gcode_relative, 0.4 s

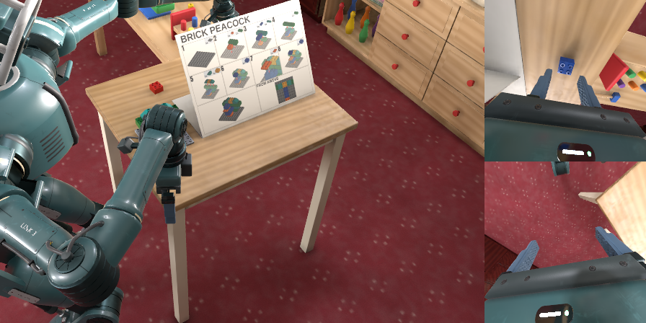R 382 -167 213, 0 0 -100, 0 100 0, 110. L 545 598 62, 14 8 -99, -49 87 0, 50. Base. Camera 437 -862 1077, 9 67 -74, 100 -7 6

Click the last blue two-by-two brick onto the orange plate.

T2 G91 G1 X-0.9 Y0.2 Z-12.0 A0.0 B0.0 C0.5 S49.8
